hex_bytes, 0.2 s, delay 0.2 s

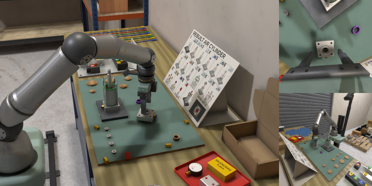R 23 729 1192, 1 100 0, 24 0 97, 83. Base. Camera 1667, 0 49 87, 100 1 0

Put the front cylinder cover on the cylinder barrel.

8027FB8B18008008003E4800800800
